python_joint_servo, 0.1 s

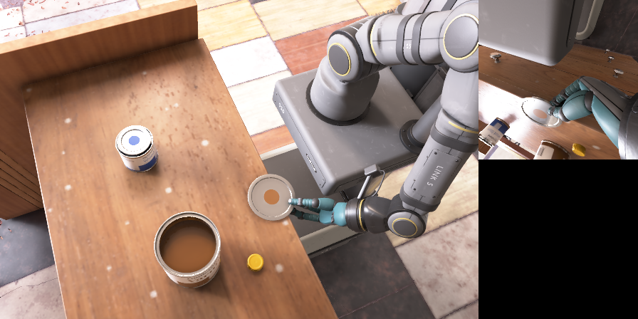R joints -98 34 -19 126 -44 58 -28, 261 189 2, 81 -59 1, 0 0 -100, 0, tips 13 32 105, 19 42 105, 3 44 105. Torso joints 462. Camera 498 385 735, -21 -40 -89, -92 38 5
arm.servo_j([-1.709, 0.601, -0.328, 2.199, -0.764, 1.007, -0.488])
arm.gripper.move(0.000)
arm.move_thumb(0.013, 0.032, 0.105)
arm.move_index(0.019, 0.042, 0.105)
arm.move_middle(0.003, 0.044, 0.105)
torso.move(0.462)

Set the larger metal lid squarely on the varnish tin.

arm.servo_j([-1.709, 0.595, -0.329, 2.200, -0.764, 1.011, -0.491])
arm.move_thumb(0.015, 0.045, 0.099)
arm.move_index(0.017, 0.033, 0.102)
arm.move_middle(0.004, 0.041, 0.103)
